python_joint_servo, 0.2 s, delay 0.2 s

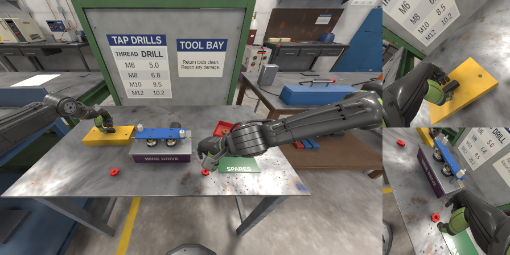R joints 125 35 -125 133 62 -44 76, 387 -55 914, 0 0 -100, 82 58 0, 30, tips 15 16 124, 15 78 125, 6 43 74, -10 40 66, -21 39 60. L joints 89 64 -88 80 79 -55 17, 591 414 906, 1 0 -100, -100 4 -1, 27, tips 15 -25 124, 21 -68 125, 4 -67 125, -12 -68 121, -28 -70 109. Torso joints 339. Base. Head 0 40. Camera 107 2 1318, 76 0 -64, 0 -100 0
right.servo_j([2.187, 0.609, -2.190, 2.314, 1.080, -0.770, 1.331])
right.gripper.move(0.030)
right.move_thumb(0.015, 0.016, 0.124)
right.move_index(0.015, 0.078, 0.125)
right.move_middle(0.006, 0.043, 0.074)
right.move_ring(-0.010, 0.040, 0.066)
right.move_little(-0.021, 0.039, 0.060)
left.servo_j([1.559, 1.118, -1.540, 1.402, 1.384, -0.953, 0.299])
left.gripper.move(0.027)
left.move_thumb(0.015, -0.025, 0.124)
left.move_index(0.021, -0.068, 0.125)
left.move_middle(0.004, -0.067, 0.125)
left.move_ring(-0.012, -0.068, 0.121)
left.move_little(-0.028, -0.070, 0.109)
torso.move(0.339)
base.move(0.000, 0.000, 0.000)
head.move(0.000, 0.698)

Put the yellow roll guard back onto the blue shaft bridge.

right.move_middle(0.006, 0.043, 0.075)
right.move_little(-0.021, 0.039, 0.059)
left.servo_j([1.544, 1.118, -1.542, 1.403, 1.379, -0.938, 0.302])
left.gripper.move(0.016)
left.move_thumb(0.015, -0.029, 0.124)
left.move_index(0.021, -0.060, 0.125)
left.move_middle(0.004, -0.060, 0.125)
left.move_ring(-0.012, -0.061, 0.121)
left.move_little(-0.027, -0.062, 0.109)
